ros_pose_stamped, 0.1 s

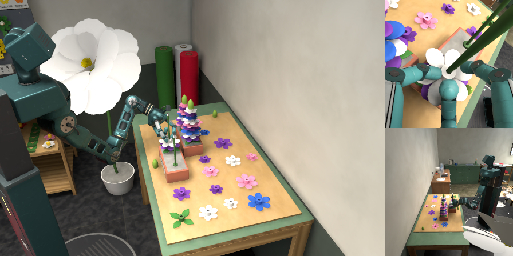R 500 -119 872, -17 -75 -64, -96 28 -8, 31, tips 0 -21 142, 26 15 153, 19 -11 99. Base. Camera -308 -1026 1731, 61 57 -55, 67 -74 -1
pose: {position: {x: 0.5004, y: -0.1192, z: 0.8723}, orientation: {x: 0.527, y: -0.735, z: 0.285, w: 0.317}}
gripper: {position: 0.0315}
thumb: {thumb_x: 0.0000, thumb_y: -0.0211, thumb_z: 0.1423}
index: {index_x: 0.0256, index_y: 0.0148, index_z: 0.1527}
middle: {middle_x: 0.0185, middle_y: -0.0107, middle_z: 0.0991}
base: {forward: 0.0000, left: 0.0000, turn_left: 0.000}

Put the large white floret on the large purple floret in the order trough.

pose: {position: {x: 0.5000, y: -0.1128, z: 0.8802}, orientation: {x: 0.527, y: -0.735, z: 0.286, w: 0.317}}
gripper: {position: 0.0306}
thumb: {thumb_x: 0.0000, thumb_y: -0.0197, thumb_z: 0.1406}
index: {index_x: 0.0252, index_y: 0.0147, index_z: 0.1524}
middle: {middle_x: 0.0186, middle_y: -0.0103, middle_z: 0.0991}
